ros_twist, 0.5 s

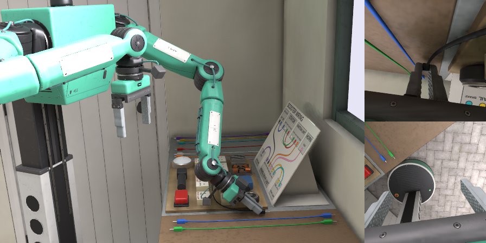R 457 -245 375, -1 0 -100, 1 -100 0, 110. L 677 98 12, 75 17 -64, -23 97 -1, 11. Base. Camera 1026 -1109 671, -43 86 -27, 90 43 -5

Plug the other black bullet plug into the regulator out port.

right_twist: {linear: {x: 0.000, y: 0.000, z: 0.000}, angular: {x: 0.00, y: 0.00, z: 0.00}}
right_gripper: {position: 0.110}
left_twist: {linear: {x: -0.030, y: 0.030, z: 0.096}, angular: {x: -0.77, y: 0.09, z: 0.71}}
left_gripper: {position: 0.000}
cmd_vel: {linear: {x: 0.000, y: 0.000}, angular: {z: 0.000}}
